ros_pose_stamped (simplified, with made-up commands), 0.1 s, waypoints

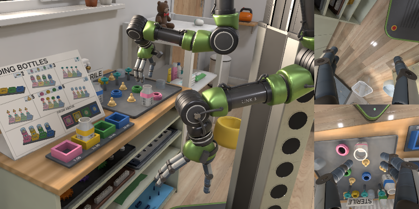R 284 -400 147, 0 1 -100, 65 76 1, 64, tips 0 -42 145, 12 40 146, -12 40 147. L 258 219 48, 30 0 -95, -95 0 -30, 126, tips 0 75 145, 12 -74 147, -12 -74 147. Base. Camera 471 867 592, -17 -89 -41, -98 17 5
right_pose: {position: {x: 0.2837, y: -0.3998, z: 0.1473}, orientation: {x: 0.349, y: 0.937, z: 0.003, w: 0.001}}
right_gripper: {position: 0.0644}
right_thumb: {thumb_x: 0.0000, thumb_y: -0.0415, thumb_z: 0.1451}
right_index: {index_x: 0.0115, index_y: 0.0399, index_z: 0.1465}
right_middle: {middle_x: -0.0115, middle_y: 0.0401, middle_z: 0.1465}
left_pose: {position: {x: 0.2575, y: 0.2191, z: 0.0479}, orientation: {x: -0.698, y: 0.700, z: -0.110, w: 0.108}}
left_gripper: {position: 0.1261}
left_thumb: {thumb_x: 0.0000, thumb_y: 0.0752, thumb_z: 0.1454}
left_index: {index_x: 0.0115, index_y: -0.0741, index_z: 0.1465}
left_middle: {middle_x: -0.0115, middle_y: -0.0741, middle_z: 0.1465}
base: {forward: 0.0000, left: 0.0000, turn_left: 0.000}

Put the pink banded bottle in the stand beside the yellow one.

right_pose: {position: {x: 0.2716, y: -0.4158, z: 0.1291}, orientation: {x: 0.385, y: 0.923, z: -0.001, w: 0.001}}
right_gripper: {position: 0.0647}
right_thumb: {thumb_x: 0.0000, thumb_y: -0.0418, thumb_z: 0.1451}
right_index: {index_x: 0.0115, index_y: 0.0402, index_z: 0.1465}
left_pose: {position: {x: 0.2580, y: 0.2195, z: 0.0476}, orientation: {x: -0.699, y: 0.698, z: -0.112, w: 0.107}}
base: {forward: -0.0002, left: 0.0005, turn_left: 0.000}
